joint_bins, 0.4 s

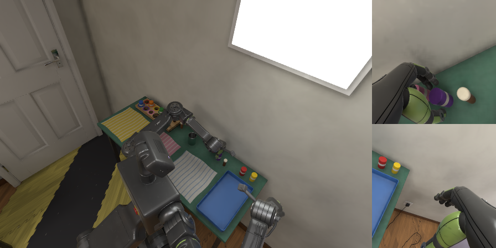R joints 31 119 2 118 114 -73 27, 339 -372 254, 0 0 -100, 100 0 0, 96, tips 15 -12 123, 21 106 124, 4 106 125, -13 107 122, -28 104 102. L joints 105 17 -101 100 -112 92 -72, 505 34 56, 0 0 -100, -91 -41 0, 47, tips 15 -16 124, 24 -78 126, 6 -78 126, -10 -41 66, -21 -39 60. Torso joints 236. Base. Camera -120 -431 1076, 42 55 -72, 83 -56 5

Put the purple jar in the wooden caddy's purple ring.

128 128 128 128 128 128 128 255 128 128 128 128 128 128 128 128 128 128 128 128 128 128 128 126 128 127 129 126 127 130 126 128 128 128 128 128 128 128 128 128 128 128 128 128 128 128 128 128 128 128
